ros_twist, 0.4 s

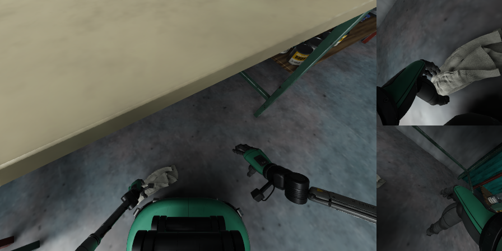R 387 -240 383, 4 3 -100, 92 38 5, 96, tips 15 -12 123, 21 106 124, 4 106 126, -13 107 122, -27 101 104. L 262 279 71, -29 -15 -94, -80 -50 33, 72, tips 15 -4 124, 21 -90 126, 4 -90 126, -13 -91 122, -27 -89 109. Base. Head 0 34. Camera 298 0 961, 42 0 -91, 0 -100 0

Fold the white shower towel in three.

right_twist: {linear: {x: 0.000, y: 0.000, z: 0.000}, angular: {x: 0.00, y: 0.00, z: 0.00}}
right_gripper: {position: 0.096}
right_thumb: {thumb_x: 0.000, thumb_y: 0.000, thumb_z: 0.000}
right_index: {index_x: 0.000, index_y: 0.000, index_z: 0.000}
right_middle: {middle_x: 0.000, middle_y: 0.000, middle_z: 0.000}
right_ring: {ring_x: 0.000, ring_y: 0.000, ring_z: 0.000}
right_little: {little_x: 0.000, little_y: 0.000, little_z: 0.000}
left_twist: {linear: {x: 0.003, y: 0.001, z: -0.032}, angular: {x: 0.02, y: -0.02, z: 0.00}}
left_gripper: {position: 0.071}
left_thumb: {thumb_x: 0.000, thumb_y: 0.000, thumb_z: 0.000}
left_index: {index_x: 0.000, index_y: 0.000, index_z: 0.000}
left_middle: {middle_x: 0.000, middle_y: 0.000, middle_z: 0.000}
left_ring: {ring_x: 0.000, ring_y: 0.000, ring_z: 0.000}
left_little: {little_x: 0.000, little_y: 0.000, little_z: 0.000}
cmd_vel: {linear: {x: 0.000, y: 0.000}, angular: {z: 0.000}}
head: {pan: 0.00, tilt: 0.00}
